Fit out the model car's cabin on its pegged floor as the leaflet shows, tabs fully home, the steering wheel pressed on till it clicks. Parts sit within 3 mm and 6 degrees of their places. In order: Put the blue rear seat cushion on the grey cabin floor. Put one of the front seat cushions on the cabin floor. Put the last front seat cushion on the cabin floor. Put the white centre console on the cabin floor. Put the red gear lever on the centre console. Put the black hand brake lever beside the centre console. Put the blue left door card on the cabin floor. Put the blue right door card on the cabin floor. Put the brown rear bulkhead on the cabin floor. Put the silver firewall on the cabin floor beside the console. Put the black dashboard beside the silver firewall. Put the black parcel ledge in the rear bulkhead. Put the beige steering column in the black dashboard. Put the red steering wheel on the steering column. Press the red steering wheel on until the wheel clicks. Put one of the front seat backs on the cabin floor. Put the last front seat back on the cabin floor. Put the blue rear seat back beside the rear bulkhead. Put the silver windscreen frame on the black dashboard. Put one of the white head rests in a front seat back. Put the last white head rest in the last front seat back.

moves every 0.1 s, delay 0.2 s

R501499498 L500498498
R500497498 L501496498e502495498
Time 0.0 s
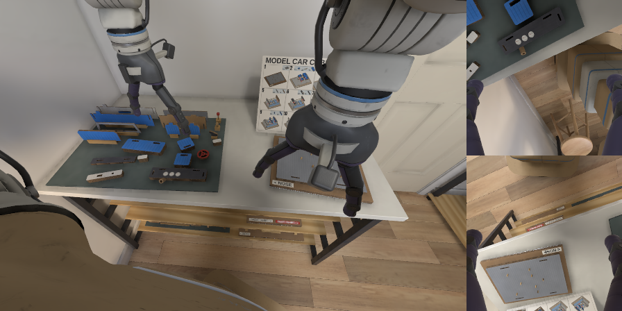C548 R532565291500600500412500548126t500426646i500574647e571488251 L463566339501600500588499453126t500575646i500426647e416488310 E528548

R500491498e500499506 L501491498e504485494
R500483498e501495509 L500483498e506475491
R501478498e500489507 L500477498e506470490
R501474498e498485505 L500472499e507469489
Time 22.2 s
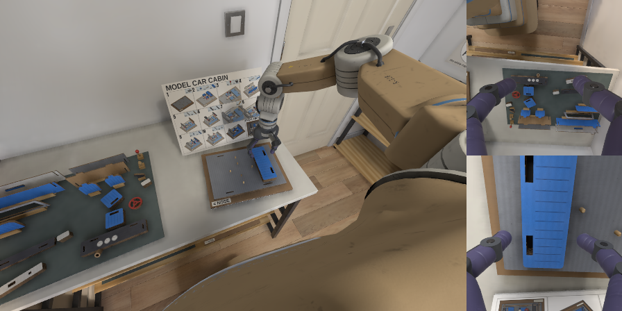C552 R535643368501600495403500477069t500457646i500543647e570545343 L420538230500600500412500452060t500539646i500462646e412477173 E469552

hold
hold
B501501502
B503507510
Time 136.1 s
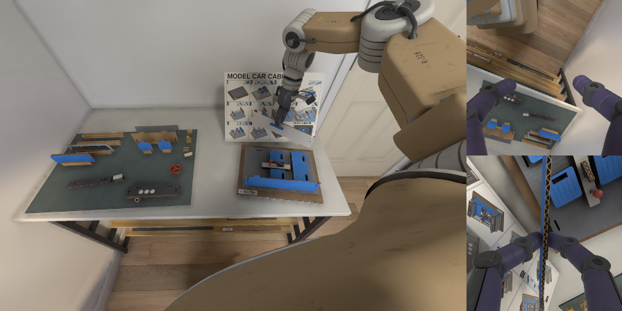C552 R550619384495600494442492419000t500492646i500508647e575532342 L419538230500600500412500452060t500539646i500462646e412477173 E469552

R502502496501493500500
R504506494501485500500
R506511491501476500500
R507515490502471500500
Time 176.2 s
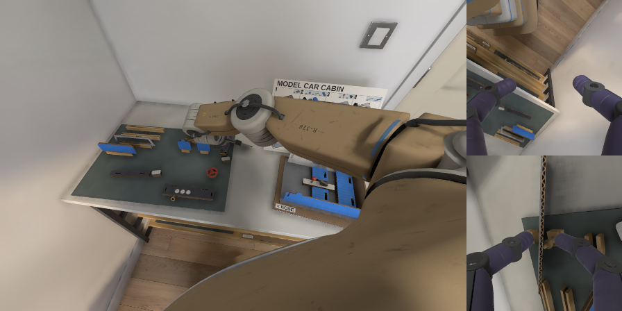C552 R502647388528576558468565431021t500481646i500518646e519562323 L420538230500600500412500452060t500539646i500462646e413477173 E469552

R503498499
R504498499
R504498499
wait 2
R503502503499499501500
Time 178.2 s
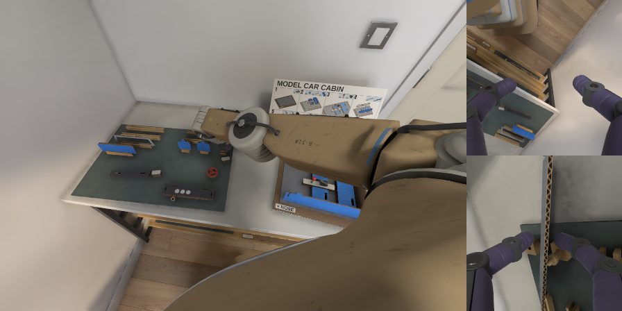C552 R504652393525578557467563429021t500481646i500518646e518569318 L420538230500600500412500452060t500539646i500462646e413477173 E469552

hold
hold
Rt500504500i500496500
hold
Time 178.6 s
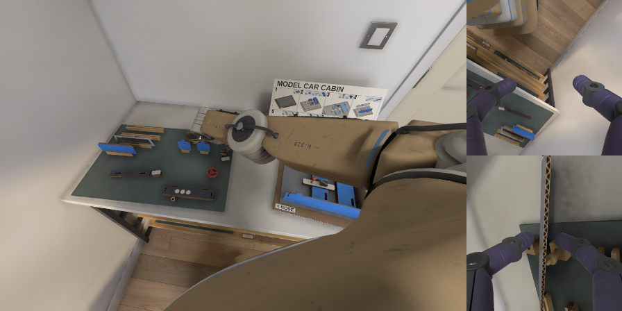C552 R504652393525578557467563429021t500481646i500518646e517570317 L420538230500600500412500452060t500539646i500462646e413477173 E469552

Rt500504500
Rt500504500i500496500
Rt500504500i500496500
Rt500504500i500496500
Rt500504500i500496500
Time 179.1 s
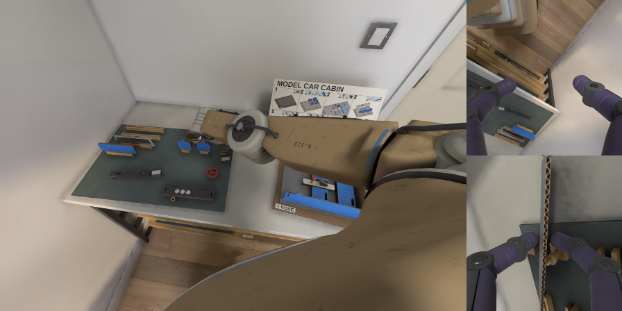C552 R504652393525578557467563429011t500486646i500514646e517570317 L420538230500600500412500452060t500539646i500462646e413477173 E469552

Rt500504500i500496500
Rt500504500i500496500
Rt500502500i500496500
Ri500498499
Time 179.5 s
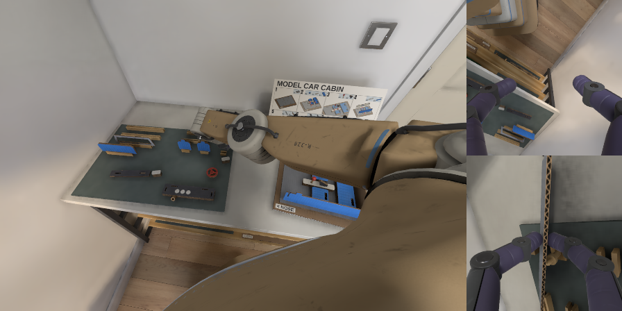C552 R504652393526578557467563429002t500491646i500509647e517570317 L420538230500600500412500452060t500539646i500462646e413477173 E469552

Rt500504498i500493497
Rt500506497i500491496e502497504
R502493496
R502485494t500507497i500491496
R502476495
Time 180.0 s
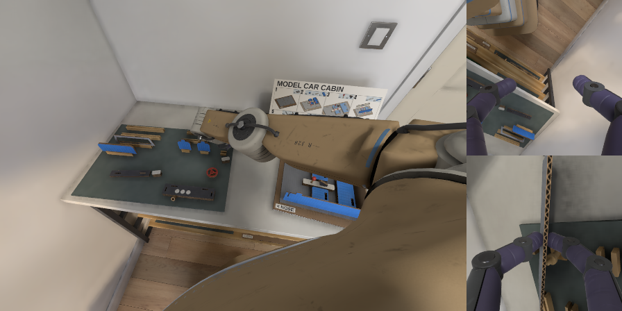C552 R504652393526578557467563429000t500492646i500508646e518569318 L420538230500600500412500452060t500539646i500462646e413477173 E469552

R501470495t500506498
R501467496
R502468498
R502475499
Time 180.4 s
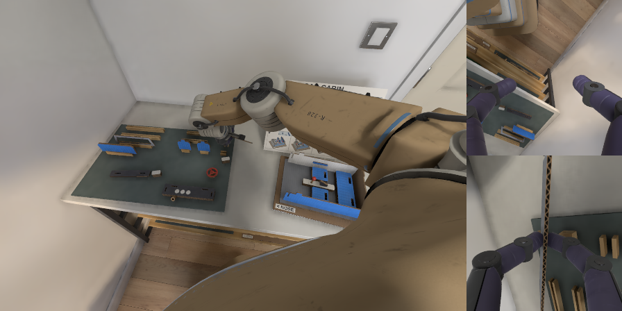C552 R504642391525578558467563430000t500492646i500508646e524557329 L420538230500600500412500452060t500539646i500462646e413477173 E469552

R501484499
R502491500
hold
R501498499
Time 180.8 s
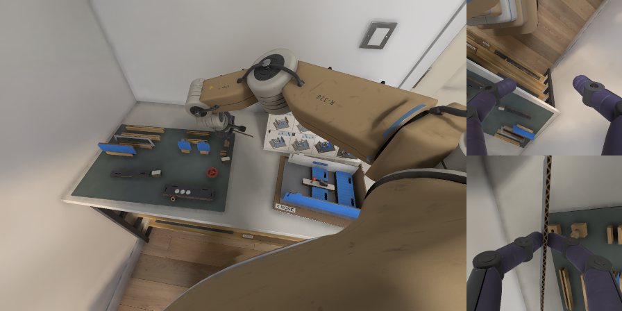C552 R504633391525578557467563429000t500492646i500508646e527549333 L420538230500600500412500452060t500539646i500462646e413477173 E469552

R501498499
hold
hold
hold
R501499500
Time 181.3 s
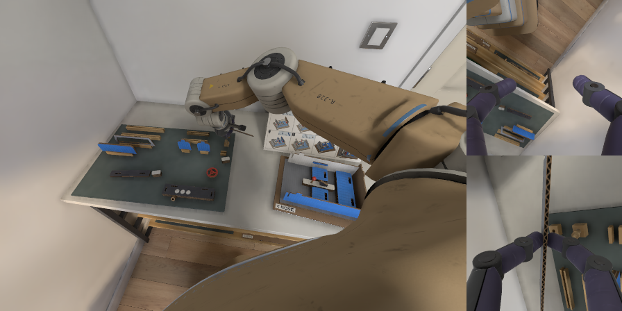C552 R504632391525578557467563429000t500492646i500508646e527548333 L420538230500600500412500452060t500539646i500462646e413477173 E469552

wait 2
R509497494496495497500
R518494487492489494500
R528492479487481491500
R537489473482475489500
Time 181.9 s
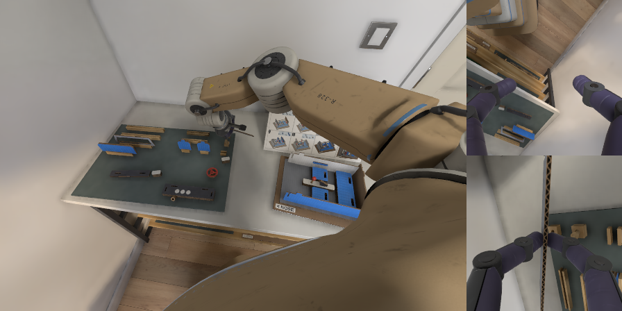C552 R505632390525579556470561427000t500492646i500508646e528547334 L420538230500600500412500452060t500539646i500462646e413477173 E469552

R539489471481473489500
R540489470481471489500
R540489471481470490500
R540488470481469491500
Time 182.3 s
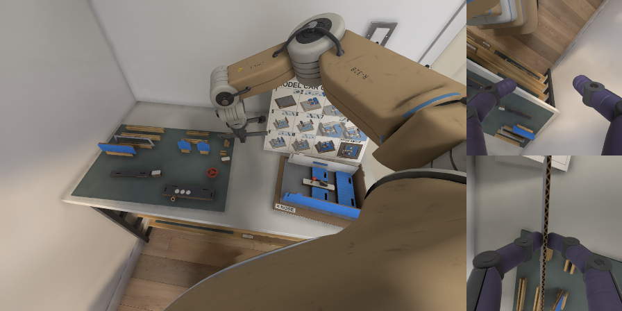C552 R518629379520587545507545411000t500492646i500508646e547537341 L420538230500600500412500452060t500539646i500462646e412477173 E469552

R540489470482468493500
R540489470482468494500
R539489470483468496500
R538489471483468497500
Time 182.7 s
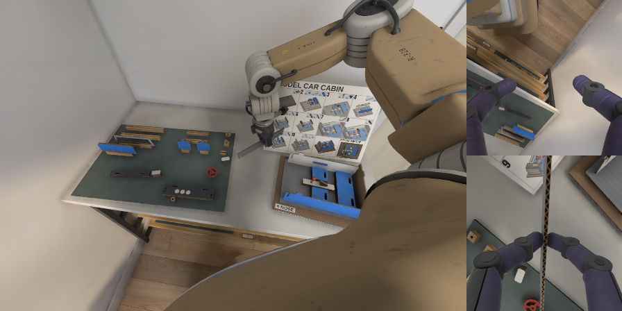C552 R535624366514595529552518417000t500492646i500508646e569529343 L420538230500600500412500452060t500539646i500462646e412477173 E469552

R538491471484468499500
R536494472486469500500
R527506479490477500500
R516517487493487500500
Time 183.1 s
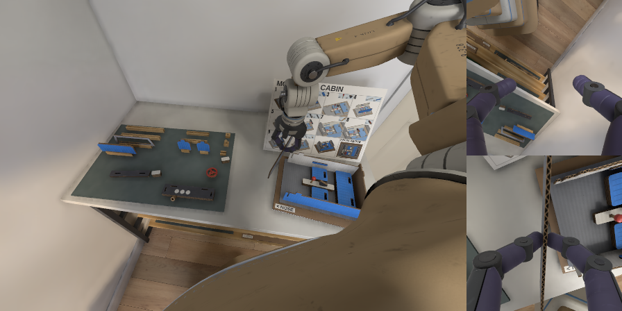C552 R551620353508599511586499449000t500492646i500508646e592527337 L419538230500600500412500452060t500539646i500462646e412477173 E469552

R507517494496494500500
R501512498
hold
R500500498
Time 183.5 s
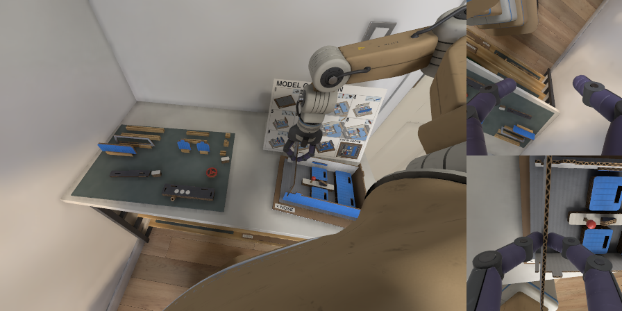C552 R559626347505600502596495472000t500492646i500508646e600531333 L419538230500600500412500452060t500539646i500462646e412477173 E469552

hold
R500499499
hold
hold
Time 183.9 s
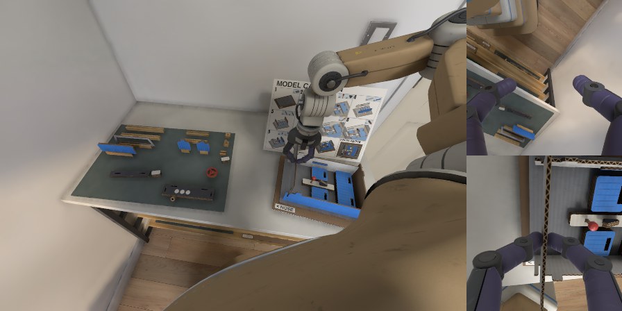C552 R559627346505600501596495472000t500492646i500508646e600532334 L419538230500600500412500452060t500539646i500462646e412477173 E469552

R499500499
R499502499501500500500
R500503499
R500504498
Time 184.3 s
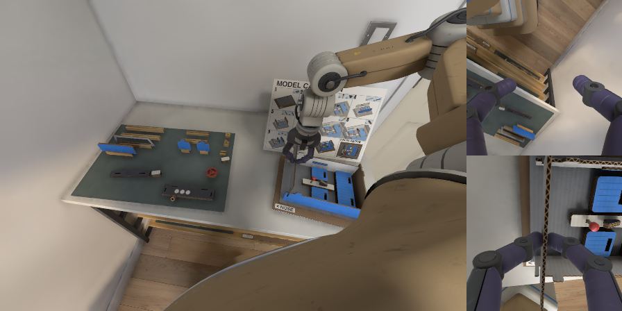C552 R559628347505600502596495472000t500492646i500508646e599532334 L419538230500600500412500452060t500539646i500462646e412477173 E469552

R500504498
R500504499
R500503499
R500504499
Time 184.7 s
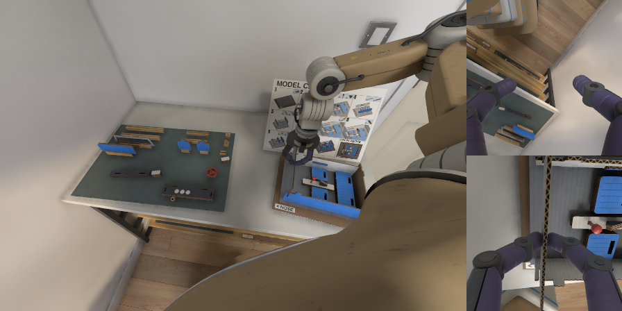C552 R559630347505600502596495472000t500492646i500508646e599533334 L419538230500600500412500452060t500539646i500462646e412477173 E469552

R500504499
R499504499500500501500
R500504499
R500504498
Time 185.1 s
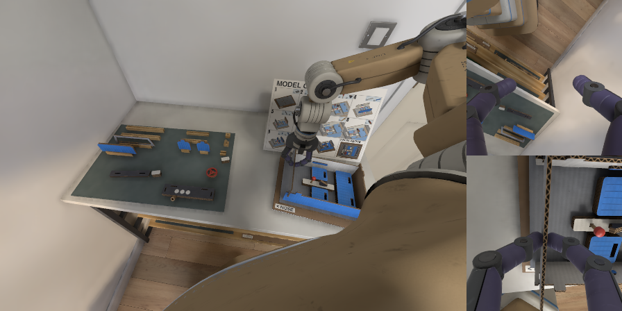C552 R559633347505600502596495472000t500492646i500508646e598534334 L419538230500600500412500452060t500539646i500462646e412477173 E469552

R500504498
R500504499
R500504499
R500504499e499507501
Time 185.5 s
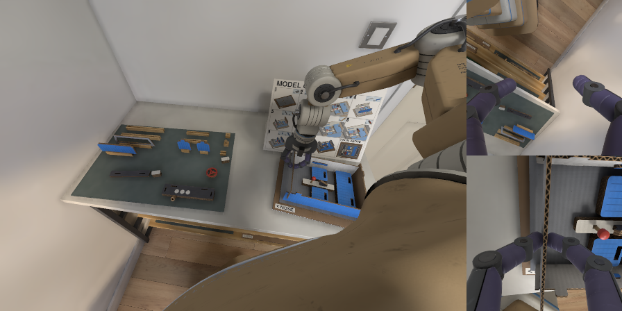C552 R559635347505600502596496472000t500492646i500508646e598535335 L419538230500600500412500452060t500539646i500462646e412477173 E469552

R500504499e500507501
R501505499e500507499
R500504499e499507500
R500504499
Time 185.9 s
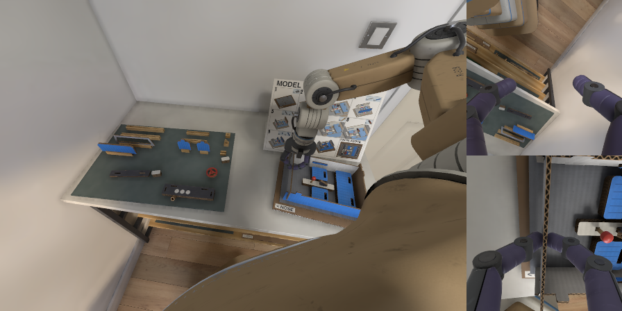C552 R559638347505600502596496472000t500492646i500508646e598538335 L419538230500600500412500452060t500539646i500462646e412477173 E469552

R500504499
R500504499
R500504498
R500504498
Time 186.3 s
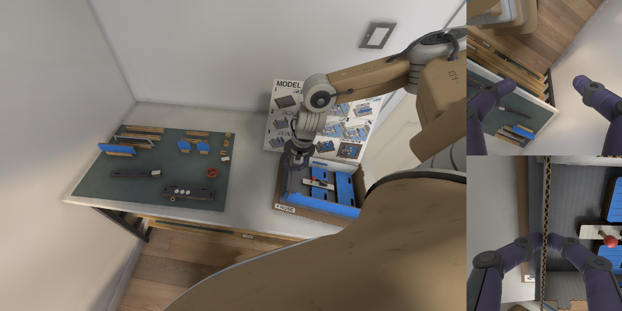C552 R559640347505600502596496472000t500492646i500508646e598540335 L419538230500600500412500452060t500539646i500462646e412477173 E469552

R500503499
R500504499
R500504499
hold
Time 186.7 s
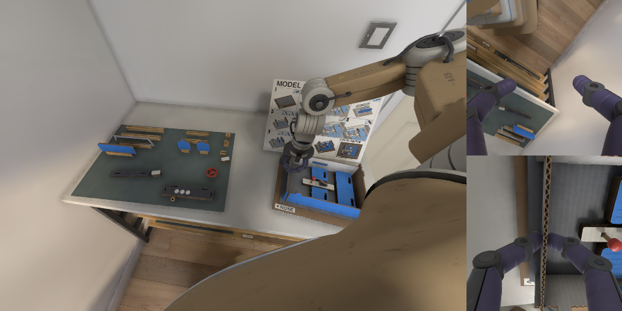C552 R559643347505600502596496472000t500492646i500508646e597541335 L419538230500600500412500452060t500539646i500462646e412477173 E469552

hold
R500499499
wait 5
Rt500503499i500496499
Rt500501500i500499500
Rt500498500i500502500
Rt500496500i500504500
Rt500491500i500508500
hold
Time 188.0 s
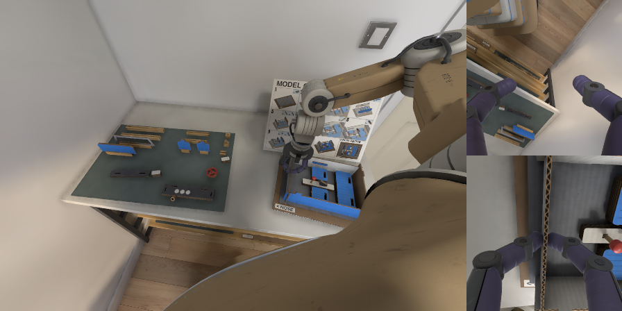C552 R559643347505600502596496472001t500491646i500509647e597541335 L419538230500600500412500452060t500539646i500462646e412477173 E469552

Rt500495500i500504500
hold
R500493499
R500485499
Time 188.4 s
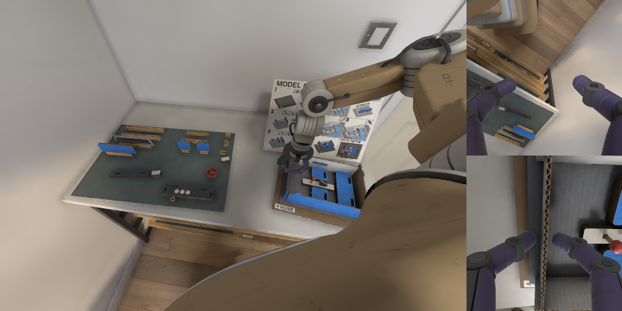C552 R559644346505600502596496472017t500483646i500516647e597542335 L419538230500600500412500452060t500539646i500462646e412477173 E469552

R500478499
R500474499
R500476498
R500483499
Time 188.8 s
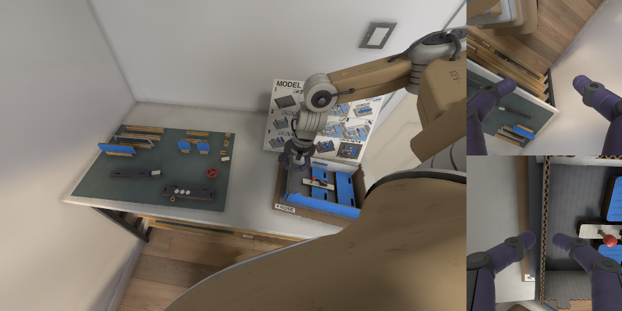C552 R559638347505600502596496472017t500483646i500516647e599539334 L419538230500600500412500452060t500539646i500462646e412477173 E469552

R500489499
hold
hold
hold
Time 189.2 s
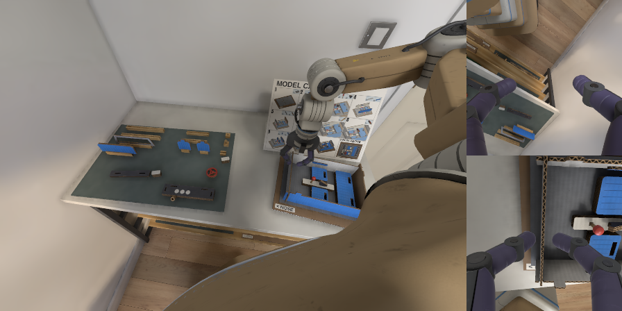C552 R559631347505600502596496472017t500483646i500516646e601536333 L419538230500600500412500452060t500539646i500462646e412477173 E469552

hold
hold
R498499498
hold
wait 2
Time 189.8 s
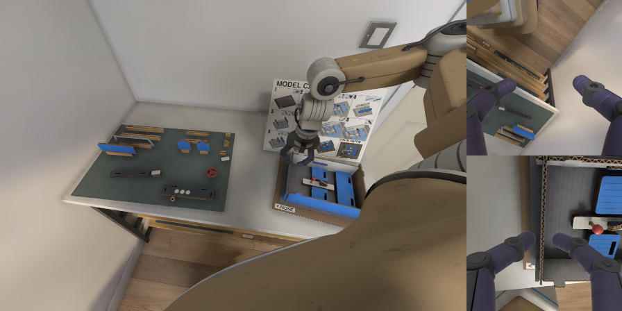C552 R558631346505600502596496472017t500483646i500516647e600536334 L419538230500600500412500452060t500539646i500462646e412477173 E469552

B501504503
B504516510
B508531518
B510539523
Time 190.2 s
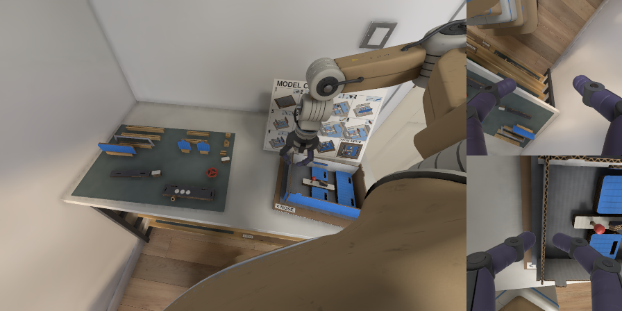C552 R558631346505600502596496472017t500483646i500516647e599536333 L419538230500600500412500452060t500539646i500462646e411477173 E469552

B511539523
B508530518
B504516509
hold
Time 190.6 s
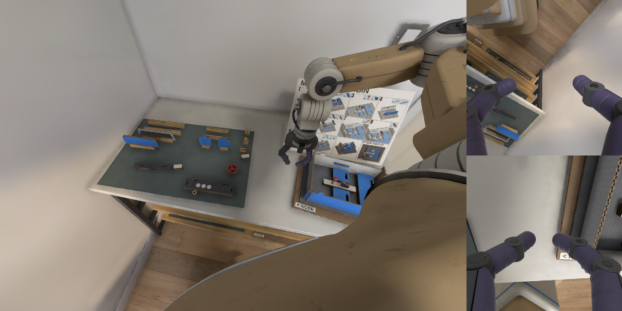C552 R558630346505600502596496472017t500483646i500516646e600536334 L419538230501600500412501452060t500539646i500462646e413478173 E469552

hold
hold
hold
hold
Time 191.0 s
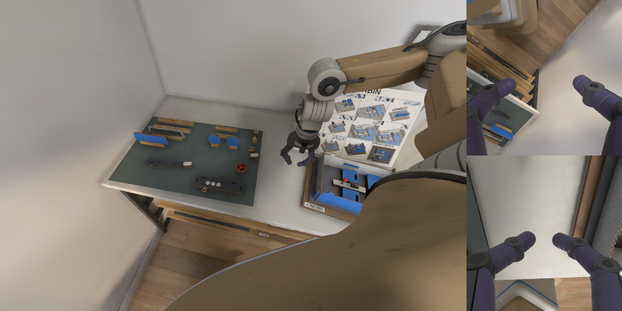C552 R559631346505600502596496472017t500483646i500516646e600536333 L420537230499600500412500452060t500539646i500462646e412477173 E469552

hold
hold
hold
hold
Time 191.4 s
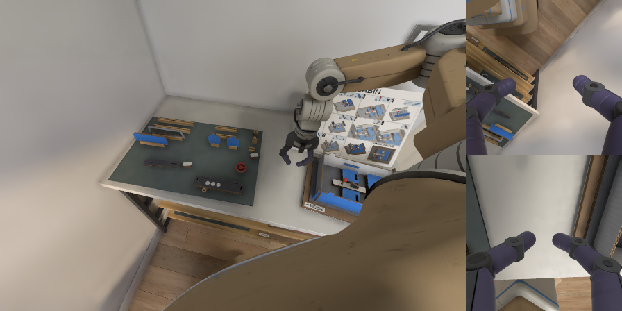C552 R558631346505600502596496472017t500483646i500516646e600536334 L419538230500600500412500452060t500539646i500462646e412477173 E469552

R490501498500506500500t500495500i500505500
R478503497501513501500t500484500i500517500
R464505496501522501500t500480500i500521500
R453508495501530502500
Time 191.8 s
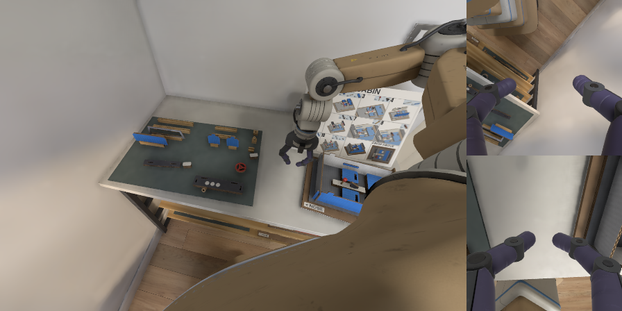C552 R557631346505600502595496469018t500482646i500517646e598537334 L419538230500600500412500452060t500539646i500462646e412477173 E469552

R447509494501534502500
R444510494501536502500t500497500
R444510494501536502500
R445510494501535502500
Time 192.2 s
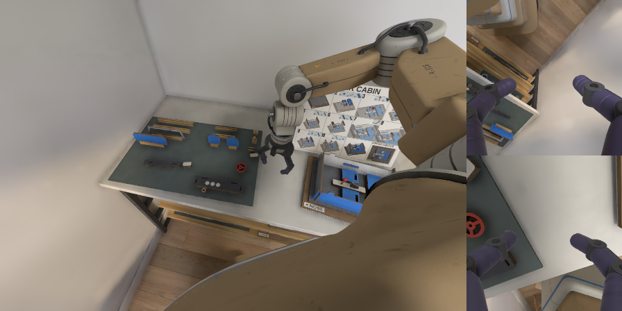C552 R538635345504600501574498433057t500463646i500536647e581539341 L419538230500600500412500452060t500539646i500462646e412477173 E469552

R444510494501536502500e446511499
R444510494501536502500e447512494
R448509495501534502500
R453511495500531502500
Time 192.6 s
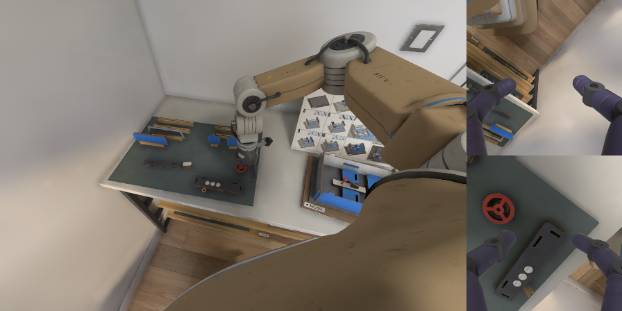C552 R513640343502600501529500404059t500461646i500538646e558545343 L419538230500600500412500452060t500539646i500462646e413477173 E469552

R467515496500522502500
R481519498501513501500
R491517499501507501500
R499511500
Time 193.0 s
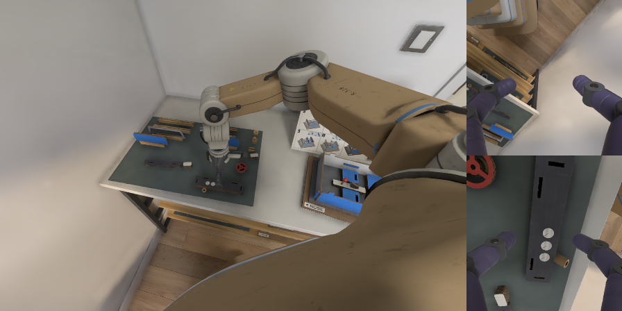C552 R494646341501600499486500401060t500461646i500538646e540552338 L420538230500600500412500452060t500539646i500462646e413477173 E469552

R502506500
hold
hold
hold
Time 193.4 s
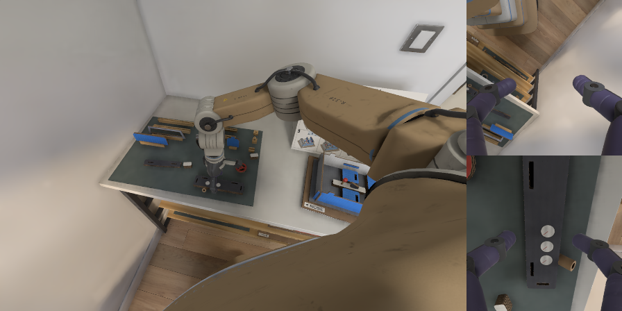C552 R491652341500600500480500402060t500461646i500538646e537556336 L420538230500600500412500452060t500539646i500462646e412477173 E469552

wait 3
R502498500
hold
hold
R501499499
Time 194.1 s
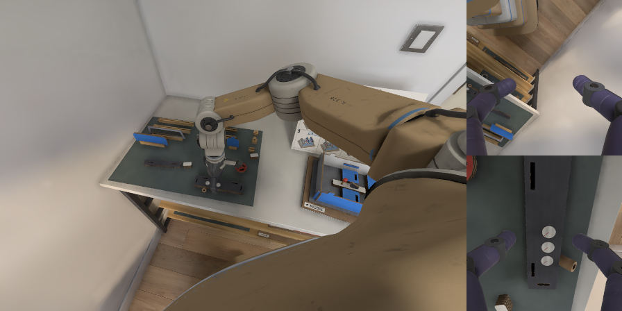C552 R491652342500600500480500402060t500461646i500538646e537556336 L420538230500600500412500452060t500539646i500462646e412477173 E469552

R501500499
R501506499
R501512499
R501512499
R501509500
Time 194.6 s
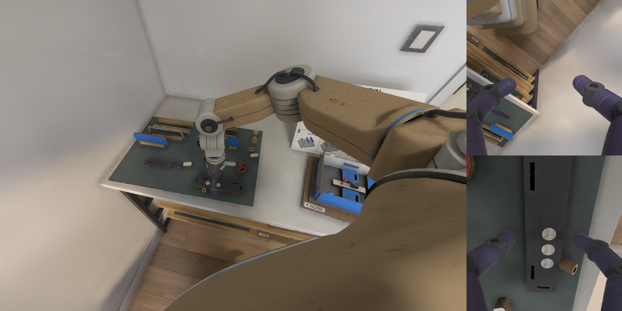C552 R492654341500600500480500402060t500461646i500538646e537557336 L420538230500600500412500452060t500539646i500462646e412477173 E469552

R501505500
hold
hold
hold
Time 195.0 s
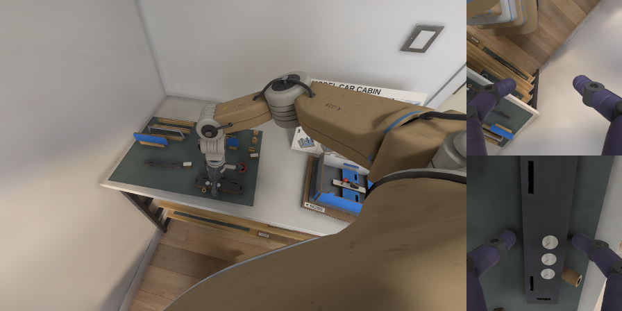C552 R491658342500600500480500402060t500461646i500538646e536559335 L420538230500600500412500452060t500539646i500462646e412477173 E469552

Rt500505500i500495500
hold
Rt500505500i500495500
Rt500505500i500495500
Rt500505500i500495500
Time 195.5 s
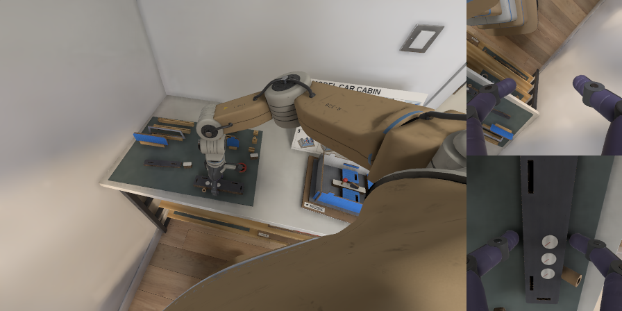C552 R491658342500600500480500402052t500466646i500534647e536559335 L420538230500600500412500452060t500539646i500462646e412477173 E469552

Rt500505500i500495500
Rt500506500i500495500
Rt500506500i500499500
Rt500503499i500495499
